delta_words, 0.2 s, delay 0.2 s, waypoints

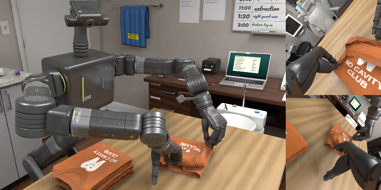R 52 507 691, -2 100 -3, 45 4 89, 96, tips 15 -12 123, 21 106 124, 4 106 125, -12 107 122, -27 101 104. L 239 496 839, -4 100 6, -61 -7 79, 0, tips 16 -39 125, 22 -51 126, 8 -50 127, -13 -47 122, -27 -49 109. Base. Camera 543, -1 34 94, 100 2 0

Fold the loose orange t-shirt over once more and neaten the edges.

R right 0t500500500i500500500r500500500l499504499 L right 0 open 1t504460478i496523488m497512493r500500500l499500500 B500501500
